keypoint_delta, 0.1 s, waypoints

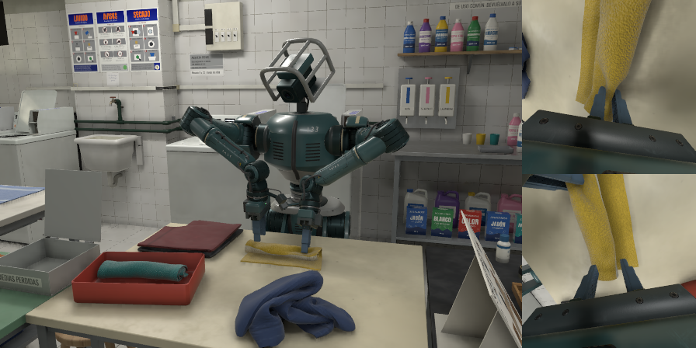R -13 501 1378, 3 100 7, -31 8 -95, 40. L 131 549 1364, -13 90 -41, 27 43 86, 13. Base. Camera 1397, 0 22 98, 100 2 0

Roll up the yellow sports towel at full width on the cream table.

R515499545484511454481483445 L501502500498498496502504507 B500499500
